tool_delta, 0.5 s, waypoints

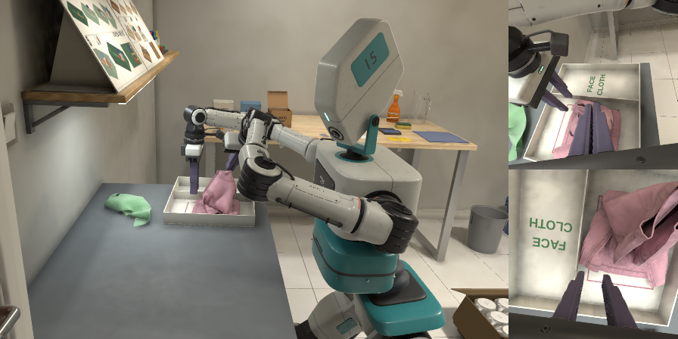R -179 570 1400, 0 100 0, 2 0 -100, 32. L -53 464 1349, -32 73 61, 94 14 32, 2. Base. Camera 632, 2 33 94, 100 -5 0

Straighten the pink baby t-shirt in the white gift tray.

R512501541510500500503 L500500500500500500501 B500500500
